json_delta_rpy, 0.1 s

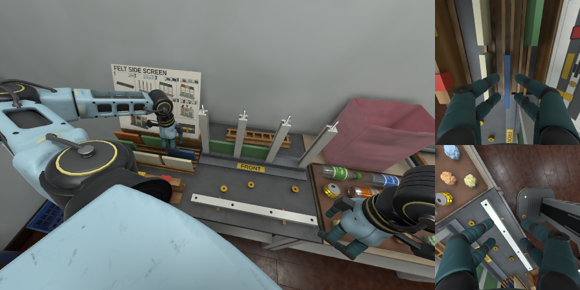R 346 -124 238, 0 0 -100, -100 0 0, 42, tips 18 -29 131, 19 29 131, -19 29 131, -19 -29 131. L 302 462 127, 0 0 -100, 87 50 0, 23, tips 19 20 131, 19 -20 131, -19 -19 131, -19 20 131. Base. Head 41 52. Camera 109 50 661, 46 40 -79, 65 -76 0

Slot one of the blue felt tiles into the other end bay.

{"left": {"position": {"x": -0.4, "y": -0.8, "z": -8.2}, "index": {"index_x": 0.0, "index_y": 1.0, "index_z": 0.0}, "ring": {"ring_x": 0.0, "ring_y": -0.9, "ring_z": 0.0}}}
